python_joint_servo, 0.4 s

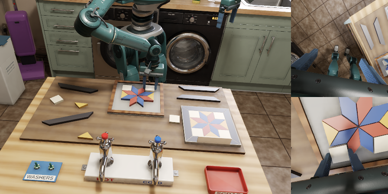R joints 60 63 -100 121 -122 67 112, 314 -257 849, 0 -1 -100, -72 -69 1, 44. L joints 98 42 -89 111 97 -94 69, 416 148 1110, 0 0 -100, 0 -100 0, 110. Torso joints 489. Base. Camera 981 -984 1546, -54 57 -61, 69 72 5
right.servo_j([1.056, 1.099, -1.747, 2.103, -2.132, 1.177, 1.947])
right.gripper.move(0.044)
left.servo_j([1.702, 0.732, -1.553, 1.937, 1.699, -1.634, 1.210])
left.gripper.move(0.110)
torso.move(0.489)
base.move(0.000, 0.000, 0.000)

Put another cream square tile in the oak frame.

right.servo_j([1.047, 1.100, -1.749, 2.095, -2.141, 1.162, 1.942])
right.gripper.move(0.054)
